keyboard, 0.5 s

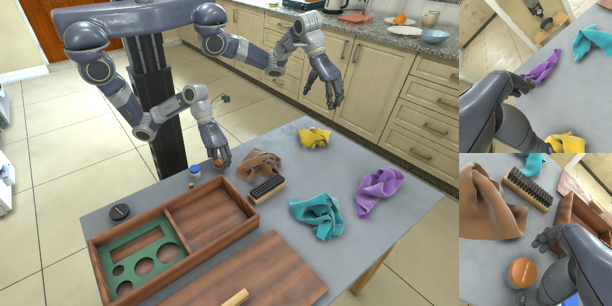R -52 605 689, -1 100 0, 53 0 -85, 72, tips 15 3 124, 24 90 126, 6 90 125, -10 40 66, -21 39 60. L 286 425 772, 0 100 0, -53 0 85, 96, tips 15 12 123, 21 -106 124, 4 -106 125, -13 -107 122, -28 -104 102. Base. Camera 654, -2 65 76, 100 3 0

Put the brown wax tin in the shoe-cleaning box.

R> f22
